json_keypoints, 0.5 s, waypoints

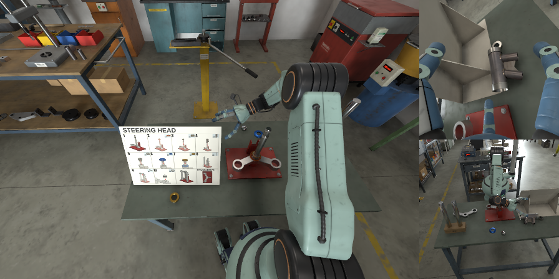R 527 19 168, 5 88 -48, 33 -47 -82, 139, tips 0 -77 147, 67 39 147, -67 39 147. Base. Camera 45 192 734, 57 -14 -81, -24 -97 0
{"arm": {"points": [520.9, -86.4, 224.8, 501.4, 55.8, 232.8, 553.1, -18.1, 102.4], "thumb": [0.0, -76.9, 146.7], "index": [67.3, 38.5, 146.8], "middle": [-67.2, 38.5, 146.7]}, "base": [0.0, 0.0, 0.000]}

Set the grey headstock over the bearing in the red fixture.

{"arm": {"points": [531.5, -19.2, 251.5, 474.2, 98.5, 191.1, 580.3, 4.3, 117.9], "thumb": [0.0, -77.9, 146.4], "index": [67.8, 38.6, 146.9], "middle": [-68.0, 38.9, 146.4]}, "base": [0.1, -0.1, 0.000]}
